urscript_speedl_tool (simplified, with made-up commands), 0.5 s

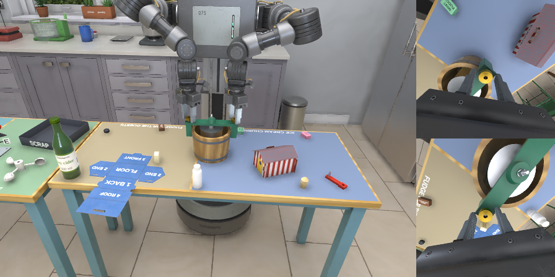R -78 522 1027, 0 100 0, 70 0 -72, 42. L 114 521 1016, 0 100 0, 43 0 -90, 42. Base. Camera 702, 0 52 85, 100 -1 0

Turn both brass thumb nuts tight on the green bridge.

right: speedl(in_tool([0.000, 0.000, -0.002, 0.00, 0.00, -0.34]), a=5)
right: rq_move(193)
left: speedl(in_tool([0.000, -0.001, 0.000, 0.00, 0.00, -0.34]), a=5)
left: rq_move(193)
set_base([0.000, 0.000, 0.000])
